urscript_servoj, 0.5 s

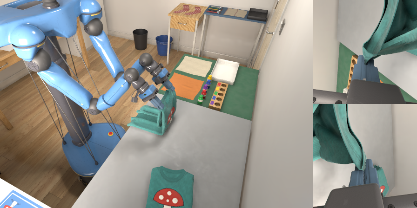R joints -22 29 112 -15 -97 -76, 647 -49 216, 72 1 -70, 70 0 72, 6. L joints -14 27 115 -11 -97 -81, 648 113 216, 72 0 -70, -70 0 -72, 4. Torso joints 574. Base. Camera 934 -771 958, -29 67 -68, 92 40 1
servoj([-0.3857, 0.5093, 1.9463, -0.2698, -1.6879, -1.3264]) # right
rq_move(240) # right
servoj([-0.2495, 0.4721, 2.0158, -0.1849, -1.6996, -1.4189]) # left
rq_move(245) # left
set_torso([0.574])
set_base([0.000, 0.000, 0.0000])

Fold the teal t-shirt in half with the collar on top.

servoj([-0.4433, 0.3510, 2.1384, -0.3292, -1.6705, -1.3054]) # right
rq_move(255) # right
servoj([-0.2927, 0.3084, 2.2111, -0.2236, -1.6743, -1.3966]) # left
rq_move(255) # left
